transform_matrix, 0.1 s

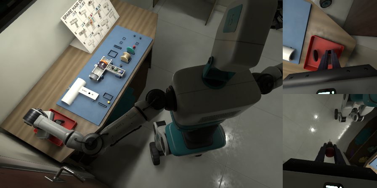R 331 -359 290, 0 0 -100, 20 98 0, 29. L 89 771 70, 0 0 -100, -99 17 0, 13. Base. Camera -255 363 1091, 43 -8 -90, -19 -98 0
right matrix: -0.980 0.198 0.004 0.331 0.198 0.980 0.004 -0.359 -0.003 0.005 -1.000 0.290; gripper: 0.029
left matrix: -0.169 -0.986 0.002 0.089 -0.986 0.169 0.000 0.771 0.000 -0.003 -1.000 0.070; gripper: 0.013
base: 0.000 0.000 0.000

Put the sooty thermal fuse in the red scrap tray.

right gripper: 0.000
left matrix: -0.160 -0.987 0.002 0.089 -0.987 0.160 0.000 0.771 0.000 -0.003 -1.000 0.043; gripper: 0.000
